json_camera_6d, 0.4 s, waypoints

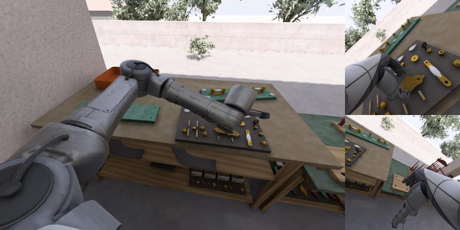R 613 126 207, 0 78 63, 49 -54 68, 104, tips 9 -10 133, 25 112 135, 7 113 135, -11 113 131. L 252 53 619, 0 78 63, -31 60 -74, 49, tips 13 -18 135, 26 -83 136, 7 -84 135, -11 -44 71. Base. Head 29 39. Camera 483, 0 -78 -63
{"right": {"position": [0.613, 0.126, 0.207], "rotation": [-0.871, -0.308, 0.383, 0.492, -0.545, 0.679], "gripper": 0.104, "thumb": [0.009, -0.010, 0.133], "index": [0.025, 0.112, 0.135], "middle": [0.007, 0.113, 0.135], "ring": [-0.011, 0.113, 0.131]}, "left": {"position": [0.252, 0.053, 0.619], "rotation": [0.952, 0.194, -0.236, -0.306, 0.596, -0.742], "gripper": 0.049, "thumb": [0.013, -0.018, 0.135], "index": [0.026, -0.083, 0.136], "middle": [0.007, -0.084, 0.135], "ring": [-0.011, -0.044, 0.071]}, "base": [0.000, 0.000, 0.000], "head": [0.513, 0.674]}

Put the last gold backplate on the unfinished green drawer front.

{"right": {"position": [0.613, 0.126, 0.207], "rotation": [-0.871, -0.307, 0.384, 0.492, -0.545, 0.679], "gripper": 0.104, "thumb": [0.009, -0.010, 0.133], "index": [0.025, 0.112, 0.135], "middle": [0.007, 0.113, 0.135], "ring": [-0.011, 0.113, 0.131]}, "left": {"position": [0.253, 0.063, 0.628], "rotation": [0.950, 0.198, -0.240, -0.311, 0.594, -0.741], "gripper": 0.049, "thumb": [0.013, -0.018, 0.135], "index": [0.026, -0.083, 0.136], "middle": [0.007, -0.084, 0.135], "ring": [-0.011, -0.044, 0.072]}, "base": [0.000, 0.000, 0.000], "head": [0.511, 0.675]}
